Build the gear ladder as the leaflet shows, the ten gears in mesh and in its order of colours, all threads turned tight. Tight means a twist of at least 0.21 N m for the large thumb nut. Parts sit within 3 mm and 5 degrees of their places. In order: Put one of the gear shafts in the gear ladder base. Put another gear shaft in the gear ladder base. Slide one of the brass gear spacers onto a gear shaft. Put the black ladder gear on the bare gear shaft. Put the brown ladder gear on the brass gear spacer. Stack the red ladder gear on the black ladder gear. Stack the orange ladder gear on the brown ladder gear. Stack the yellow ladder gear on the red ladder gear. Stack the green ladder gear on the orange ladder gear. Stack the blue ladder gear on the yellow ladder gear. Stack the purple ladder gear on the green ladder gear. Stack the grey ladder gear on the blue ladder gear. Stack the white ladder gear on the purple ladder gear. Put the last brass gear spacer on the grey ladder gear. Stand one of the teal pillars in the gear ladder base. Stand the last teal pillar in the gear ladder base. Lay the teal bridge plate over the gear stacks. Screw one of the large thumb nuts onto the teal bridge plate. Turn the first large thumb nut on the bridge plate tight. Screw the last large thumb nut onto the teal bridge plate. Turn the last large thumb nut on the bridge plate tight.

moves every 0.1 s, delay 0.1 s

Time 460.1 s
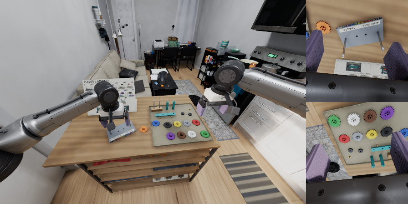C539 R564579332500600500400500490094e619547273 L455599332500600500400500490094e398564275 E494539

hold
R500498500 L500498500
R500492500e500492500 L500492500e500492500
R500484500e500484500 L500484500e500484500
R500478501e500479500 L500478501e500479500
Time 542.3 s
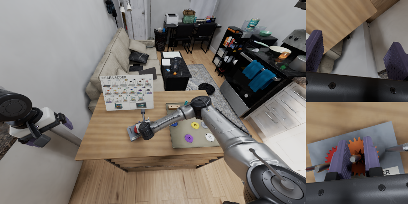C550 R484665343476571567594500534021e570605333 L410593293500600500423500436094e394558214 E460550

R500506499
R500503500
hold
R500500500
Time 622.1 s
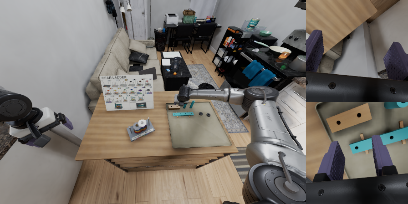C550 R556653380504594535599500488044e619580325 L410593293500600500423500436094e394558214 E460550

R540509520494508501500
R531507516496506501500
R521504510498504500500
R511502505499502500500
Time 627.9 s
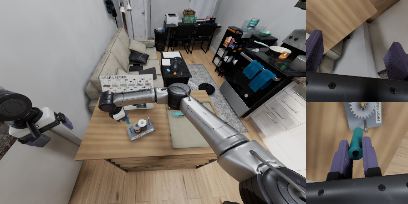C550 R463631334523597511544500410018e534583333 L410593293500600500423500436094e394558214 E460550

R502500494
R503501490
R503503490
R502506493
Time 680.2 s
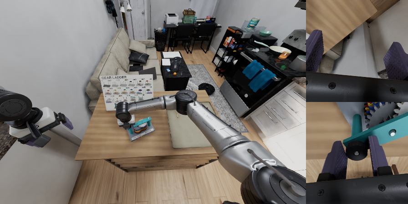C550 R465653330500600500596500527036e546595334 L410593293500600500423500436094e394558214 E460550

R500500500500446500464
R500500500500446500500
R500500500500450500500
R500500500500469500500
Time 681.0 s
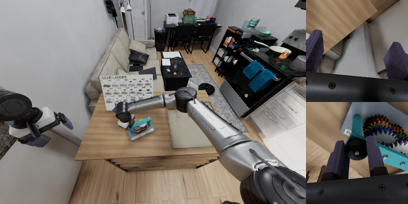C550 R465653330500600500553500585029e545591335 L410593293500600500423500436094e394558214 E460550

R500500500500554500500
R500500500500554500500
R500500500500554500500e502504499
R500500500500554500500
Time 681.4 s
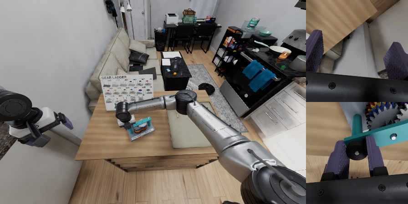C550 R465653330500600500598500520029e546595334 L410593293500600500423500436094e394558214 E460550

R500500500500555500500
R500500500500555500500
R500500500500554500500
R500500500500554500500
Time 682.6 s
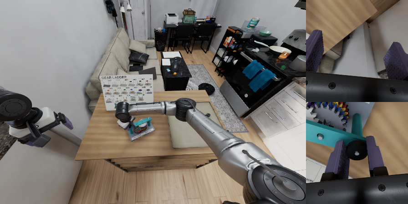C550 R465653330500600500437500423029e547605331 L410593293500600500423500436094e394558214 E460550

R500500500499554500500
R500500500499554500500e500509495
R500500500500554500500
R500500500500554500500
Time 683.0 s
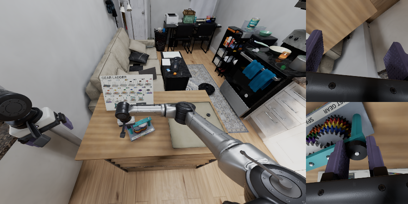C550 R465653330500600500400500493029e546610328 L410593293500600500423500436094e394558214 E460550

R500500500500554500500
R500500500500554500500e500511493
R500500500500555500500
R500500500500554500500
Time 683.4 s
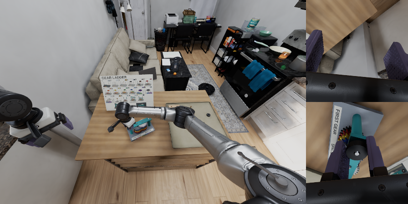C550 R465654330500600500427500568029e546615325 L410593293500600500423500436094e394558214 E460550

R500500500500551500500
R500500500500532500500
R500500500500511500500
hold
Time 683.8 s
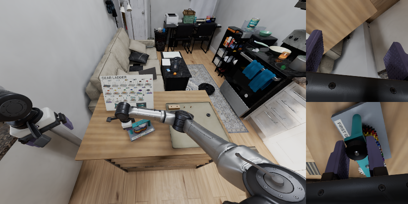C550 R465654330500600500476500597029e545620322 L410593293500600500423500436094e394558214 E460550

hold
R500500500500499500510
R500500500500494500507e502496504
R500500500500476500500
R500500500500456500500
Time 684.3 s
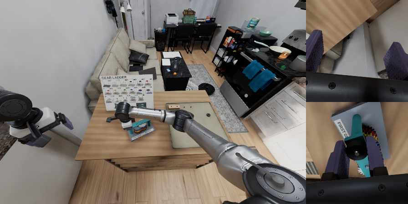C550 R465654330500600500469500595030e545620322 L410593293500600500423500436094e394558214 E460550

R500500500500447501500
R500500500500446501500e503486509
R500500500500446500500
R500500500500446500500
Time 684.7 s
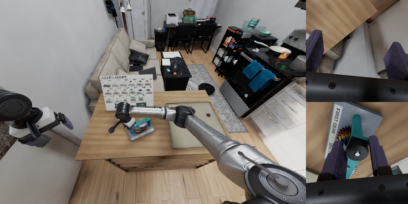C550 R465654330499600500411500545036e546615326 L410593293500600500423500436094e394558214 E460550

R500500500500446500500
R500500500500446500500
R500500500500446500500e500487507
R500500500500446500500
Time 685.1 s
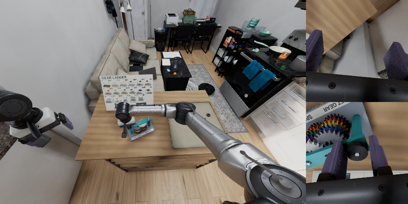C550 R465654330500600500403500476036e547610328 L410593293500600500423500436094e394558214 E460550

R500499500500446500500
R500500500500446500500
R500500501501446500500
R500500500500446500500e500488505
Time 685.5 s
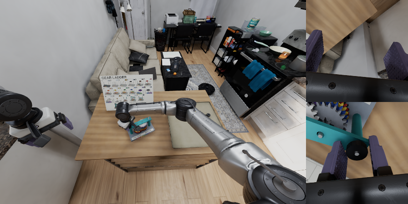C550 R465654330500600500460500408036e547605331 L410593293500600500423500436094e394558214 E460550

R500499500500446500500
R500499500500446500500
R500500500500446500500
R500501500500446500500
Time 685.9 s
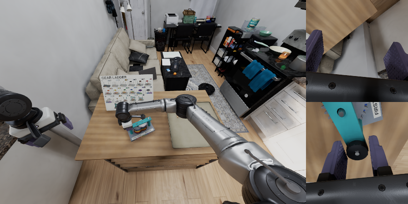C550 R465653330500600500539500408036e546601332 L410593293500600500423500436094e394558214 E460550

R500500500500446500500
R500499500500446500500e499489503
R500500500500446500500
R500500500500445500500
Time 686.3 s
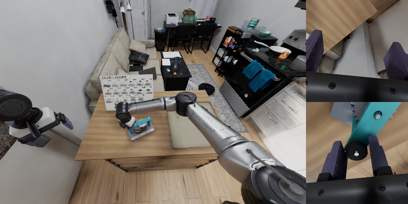C550 R465654330500600500590500456036e546597333 L410593293500600500423500436094e394558214 E460550

R500500499500446500500
R500500500500446501500
R500500500500446501500
R500500500501446500464e498491502
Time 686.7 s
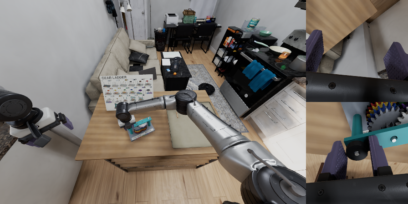C550 R465654330500600500589501545036e546595334 L410593293500600500423500436094e394558214 E460550

R500500500501446500500
R500499500500450500500
R500500500500469500500
R500500500500494500500
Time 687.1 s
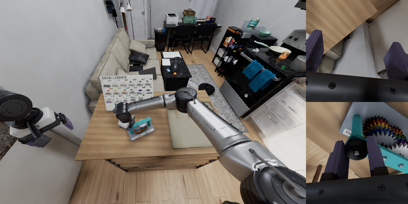C550 R465654330500600500535500594030e545592335 L410593293500600500423500436094e394558214 E460550

R500500500500523500500
R500500500500544500500
R500500500500553500500e500504499
R500500500500554500500
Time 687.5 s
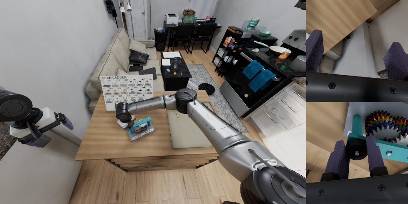C550 R465654330500600500562500579029e545593335 L410593293500600500423500436094e394558214 E460550

R500500500499554500500
R500500500499555500500
R500500500500554500500e501505499
R500500500500554500500
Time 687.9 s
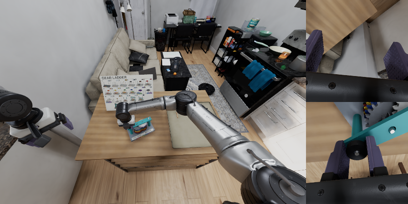C550 R465654330500600500600500498029e546596334 L410593293500600500423500436094e394558214 E460550

R500500500500554500500
R500500500500554500500
R501500500500555500500
R501500500500555500500e501506498
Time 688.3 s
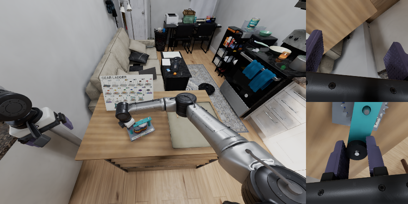C550 R465654330500600500567500426029e546598333 L410593293500600500423500436094e394558214 E460550

R501500500500554500500
R501500500500554500500
R501500500500554500500
R501500500500554500500
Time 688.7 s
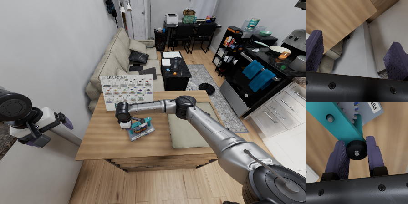C550 R465654330500600500492500400029e546602332 L410593293500600500423500436094e394558214 E460550

R501500500500554500500e501508497
R501500500500554500500
R501500500500554500500
R501500500500555500500
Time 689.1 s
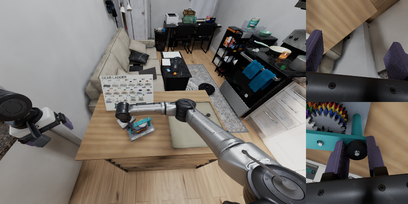C550 R465654330500600500422500437029e547606330 L410593293500600500423500436094e394558214 E460550

R501500500500555500500e500509495
R500500500500554500500
R500500500500554500500
R500500500500555500500
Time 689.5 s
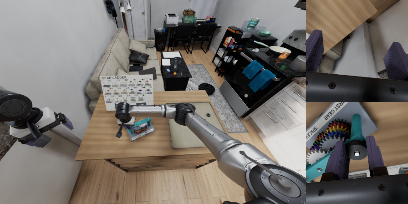C550 R465654330500600500401500514029e546611328 L410593293500600500423500436094e394558214 E460550

R500500500500555500500e499511494
R500500500500554500500
R500501500500554500500
R500501500500551500500
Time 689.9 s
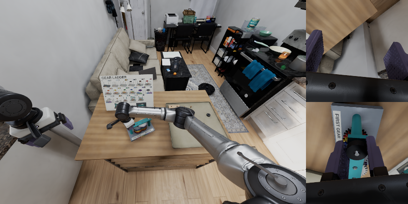C550 R465654330500600500443500582029e546616325 L410593293500600500423500436094e394558214 E460550

R500500500500531500500
R500500500500511500500
hold
hold
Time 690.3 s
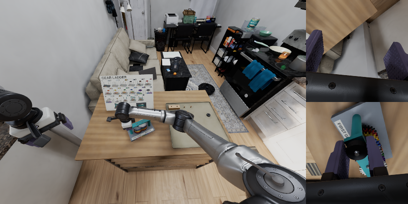C550 R465654330500600500478500597029e545620322 L410593293500600500423500436094e394558214 E460550

R500500500500499500510
R500500500500494500507
R500500500500476500500e502491506
R500500500500457500500
R500500500500449500500
